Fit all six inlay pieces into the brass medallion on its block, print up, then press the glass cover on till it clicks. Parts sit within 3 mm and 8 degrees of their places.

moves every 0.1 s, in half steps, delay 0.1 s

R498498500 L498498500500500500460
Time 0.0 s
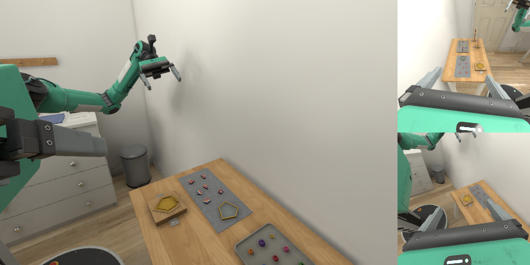C527 R459530291508557581596472510110e441572191 L469536421549547426413516453110e377573482

L505504484500494504460
L516512461500486510460
R498500498 L529520435499476516460
L539526413499466524463
L544532402497460528500e583492475
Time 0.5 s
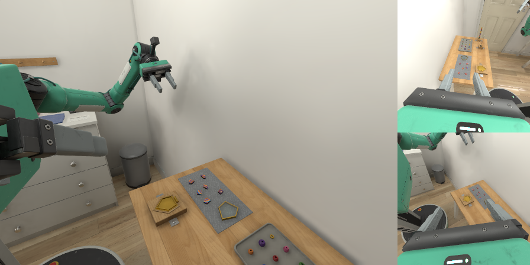C527 R459530292508558581596472510110e441572191 L474539410553552433419508442036e382572481

L546534400497456528500e600494462
L544536400499456528500e612492450
L542536402499456530500e619490436
L542538402497456530500
L542538402497456530500
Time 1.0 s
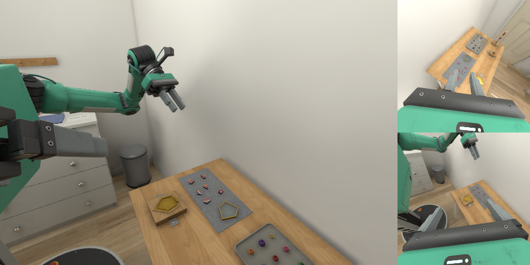C527 R459530291508558581596472510110e441572191 L486550383559567455449488415030e409570470

L540542403499456530500
L538546405499456528500
L536552405499456528500
L535558409499458530500
L531564415497458530500e558492404
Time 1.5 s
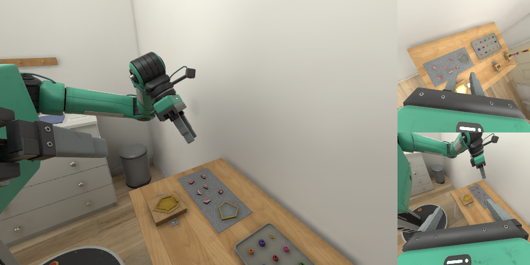C527 R459530291508558581596472510110e441572191 L497563356551583478493478403030e436567444

L525574427497458530500e543490420
L516574449499462526500e530490439
L507564472499468520500e515492471
L500542490497480514500e507496486
L498516500498492506500
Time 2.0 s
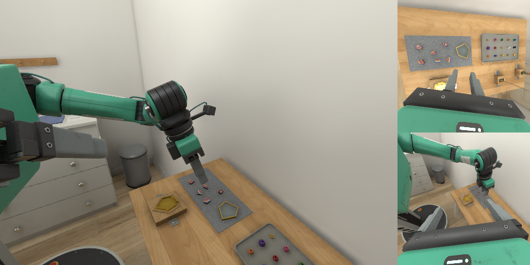C527 R459530291508557581596472510110e441571191 L503582341535593492531481407030e447565424

hold
hold
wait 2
L496498502
L496496504
L496496504
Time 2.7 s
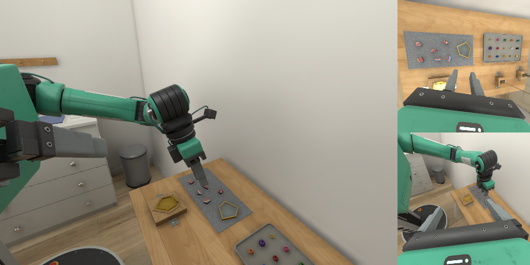C527 R459530291508557581596472510110e441571191 L503583341534594492533480408030e447565424

hold
hold
L496518510504510506495
L495538524510522512500
L496552546515534519500
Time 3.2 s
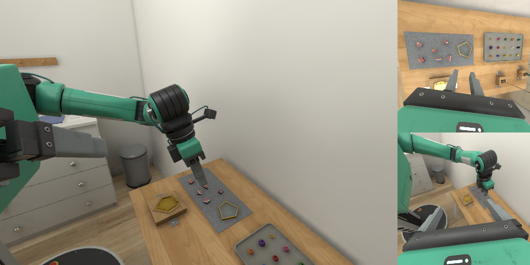C527 R459530291508557581596472510110e441571191 L502584342532594492531482406025e446565425

L494558562517544523500
L493562568515548527500
L494562564513548527500
L494552546509540522500
L493540526505530518500
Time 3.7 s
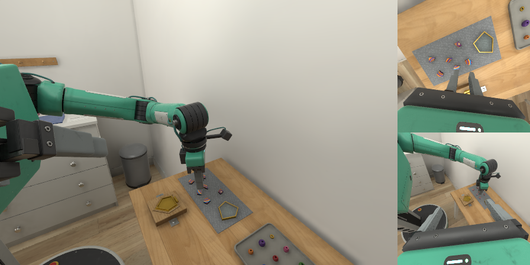C527 R459530291508557581596472510110e441571191 L501601358509600498493498400025e443566432

L496520512504518510500
L496506504
hold
hold
L498512502
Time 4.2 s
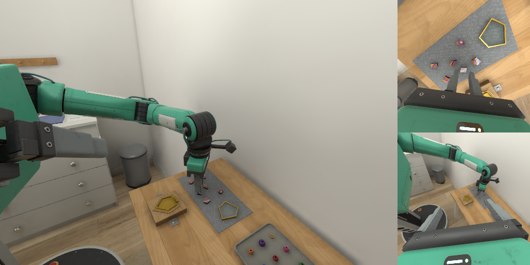C527 R459530291508557581596472510110e441572191 L500607361500600500478500402025e443567432

L498526502
L496528502500498500500
L496520500
L498512500
hold
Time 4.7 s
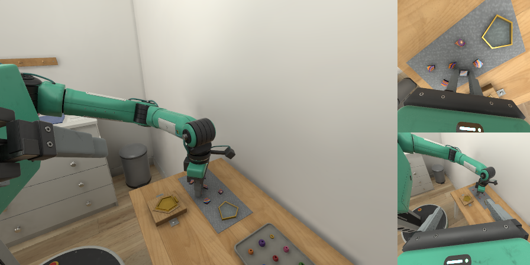C527 R459530291508557581596472510110e441572191 L500612361500600500479500402025e442569432

L498498502
L498498502500500500497
hold
L498498502500500500497
hold
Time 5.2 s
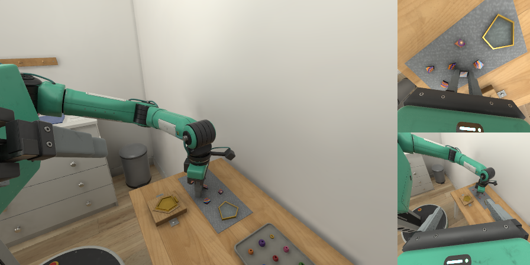C527 R459530291508557581596472510110e441572191 L500613361500600500479500402022e442570432

L498498502500500500497
hold
L498498500500500498497
hold
L498498502500500500497
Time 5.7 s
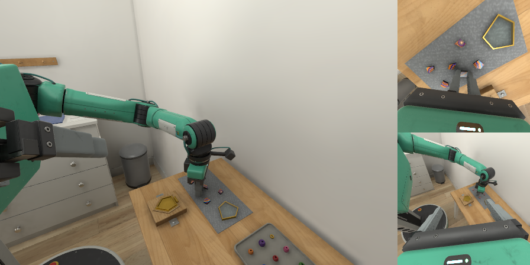C527 R459530291508557581596472510110e441572191 L500613361500600500479500402017e442570432

hold
L498498500500500500497
hold
hold
L498488502
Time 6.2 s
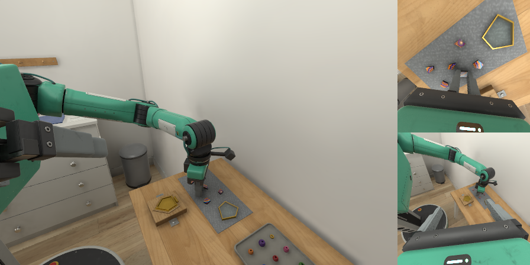C527 R459530291508557581596472510110e441572191 L500613361500600500479500402017e442570432

L496478502498504500500
L494472500500520500500
L492472498500542500500
L486470493500566500500
L478470493500584500500e504482504
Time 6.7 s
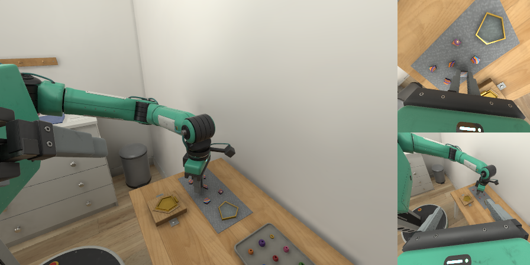C527 R459530291508557581596472510110e441572191 L500608361500600500464500407017e442566433

L472472489500590500500
L470474487500594500500
L468478487500596500500
L466482487500596500500
L465484485500596500500
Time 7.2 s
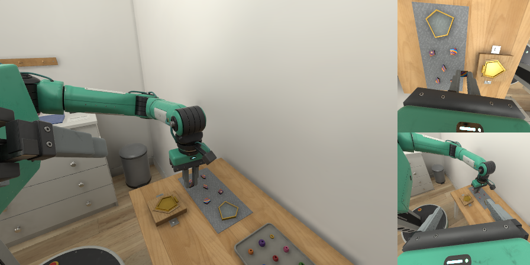C527 R459530291508557581596472510110e441572191 L493601358500600500406500466017e443560435

L465486485500596500500
L465488485500596502500
L465490485500596502500
L465492483500596500500
L467494485500594500500
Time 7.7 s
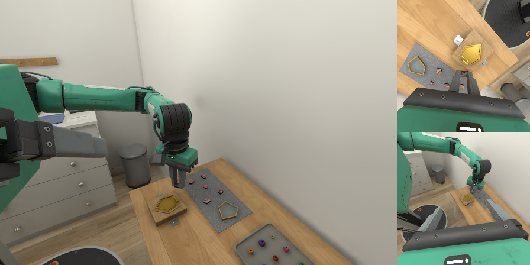C527 R459530291508557581596472510110e441572191 L484598353500600500416500554017e444555436

L472498489500580500500
L478502493500562500500e500504498
L488502498500534500500
hold
L498498500
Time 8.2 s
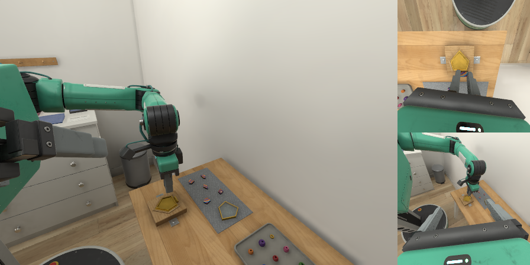C527 R459530291508557581596472510110e441572191 L478598350500600500466500594017e444554436

hold
hold
hold
L498510502
L498524500
L500532500
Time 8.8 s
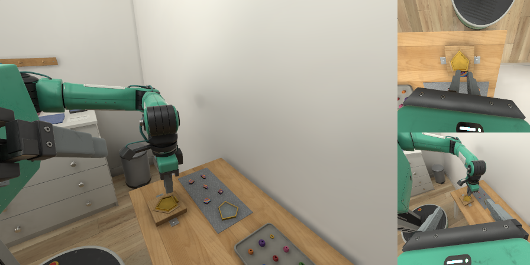C527 R459530291508557581596472510110e441572191 L478599350500600500466500594017e444555436

L500534500
L498526500
L498518502
L498512502
L498510502
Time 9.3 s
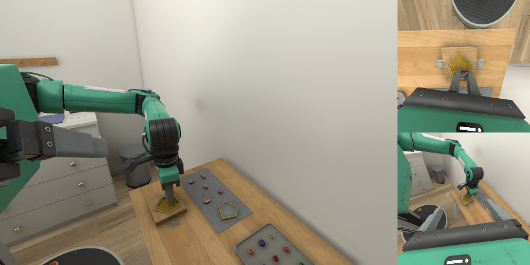C527 R459530291508557581596472510110e441572191 L478607350500600500466500594017e443559436

hold
hold
hold
L498500500500500500507
hold
hold
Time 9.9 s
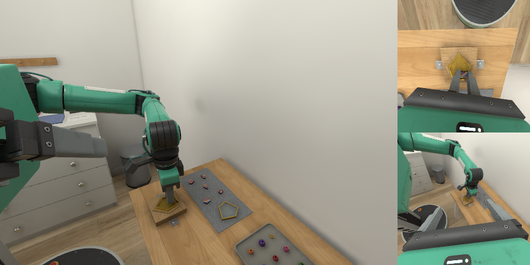C527 R459530291508557581596472510110e441572191 L478608350500600500466500594019e443559436

hold
L498496502
L498488502
L506480512500504500500
L521478531500510500503
L538480549500516500500
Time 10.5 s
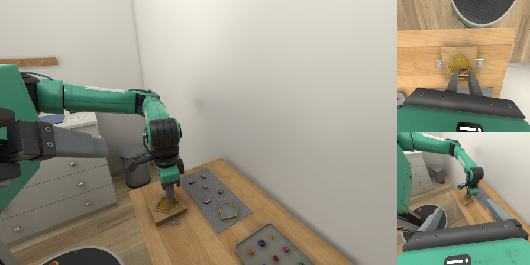C527 R459530291508557581596472510110e441572191 L479606351500600500467500594024e443558436

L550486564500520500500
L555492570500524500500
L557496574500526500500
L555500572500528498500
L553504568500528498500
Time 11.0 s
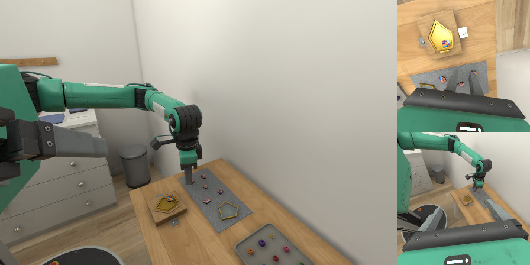C527 R459530291508557581596472510110e441572191 L493603367499600500486500599027e440554444

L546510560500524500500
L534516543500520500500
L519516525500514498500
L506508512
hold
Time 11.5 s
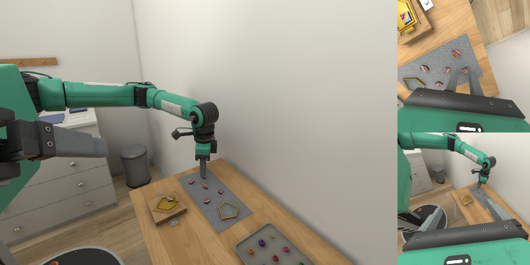C527 R459530291508557581596472510110e441572191 L504606381500600500507500600027e438553447

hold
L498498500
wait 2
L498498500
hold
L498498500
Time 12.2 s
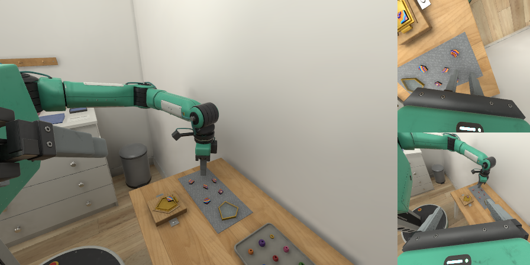C527 R459530291508557581596472510110e441572191 L504607381500600500507500600027e438553447

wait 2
L510472500
L522448499
L526440497
L524446497
L514464501500500500500
